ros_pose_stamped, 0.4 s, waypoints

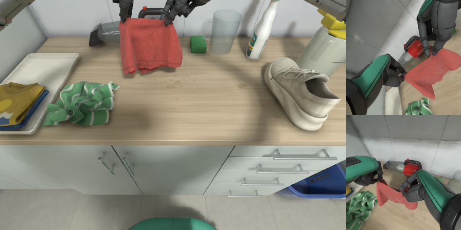R 620 24 1093, -11 66 -75, 99 15 -2, 0, tips 5 45 121, 18 51 125, 7 45 63, -10 43 56, -22 42 51. L 617 127 1094, 15 21 -97, -99 4 -15, 0, tips 5 -45 121, 17 -51 125, 7 -45 63, -10 -43 56, -22 -41 51. Base. Head 0 46. Camera 131 0 1294, 61 0 -80, 0 -100 0
right_pose: {position: {x: 0.6202, y: 0.0237, z: 1.0926}, orientation: {x: -0.611, y: -0.707, z: -0.225, w: 0.275}}
right_gripper: {position: 0.0000}
right_thumb: {thumb_x: 0.0050, thumb_y: 0.0451, thumb_z: 0.1211}
right_index: {index_x: 0.0180, index_y: 0.0512, index_z: 0.1249}
right_middle: {middle_x: 0.0068, middle_y: 0.0448, middle_z: 0.0627}
right_ring: {ring_x: -0.0098, ring_y: 0.0426, ring_z: 0.0556}
right_little: {little_x: -0.0220, little_y: 0.0421, little_z: 0.0506}
left_pose: {position: {x: 0.6173, y: 0.1266, z: 1.0939}, orientation: {x: -0.694, y: 0.708, z: 0.020, w: 0.129}}
left_gripper: {position: 0.0000}
left_thumb: {thumb_x: 0.0053, thumb_y: -0.0455, thumb_z: 0.1212}
left_index: {index_x: 0.0175, index_y: -0.0508, index_z: 0.1245}
left_middle: {middle_x: 0.0068, middle_y: -0.0452, middle_z: 0.0626}
left_ring: {ring_x: -0.0101, ring_y: -0.0431, ring_z: 0.0559}
left_little: {little_x: -0.0218, little_y: -0.0415, little_z: 0.0507}
base: {forward: 0.0000, left: 0.0000, turn_left: 0.000}
head: {pan: 0.001, tilt: 0.801}

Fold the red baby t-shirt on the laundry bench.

right_pose: {position: {x: 0.6530, y: 0.0290, z: 1.0791}, orientation: {x: -0.612, y: -0.706, z: -0.230, w: 0.271}}
right_thumb: {thumb_x: 0.0168, thumb_y: 0.0545, thumb_z: 0.1187}
right_index: {index_x: 0.0193, index_y: 0.0377, index_z: 0.1190}
right_middle: {middle_x: 0.0067, middle_y: 0.0441, middle_z: 0.0632}
right_ring: {ring_x: -0.0100, ring_y: 0.0426, ring_z: 0.0556}
right_little: {little_x: -0.0214, little_y: 0.0413, little_z: 0.0513}
left_pose: {position: {x: 0.6502, y: 0.1334, z: 1.0812}, orientation: {x: -0.694, y: 0.707, z: 0.017, w: 0.132}}
left_thumb: {thumb_x: 0.0160, thumb_y: -0.0549, thumb_z: 0.1186}
left_index: {index_x: 0.0190, index_y: -0.0388, index_z: 0.1193}
left_middle: {middle_x: 0.0068, middle_y: -0.0445, middle_z: 0.0632}
left_ring: {ring_x: -0.0103, ring_y: -0.0434, ring_z: 0.0557}
left_little: {little_x: -0.0213, little_y: -0.0413, little_z: 0.0510}
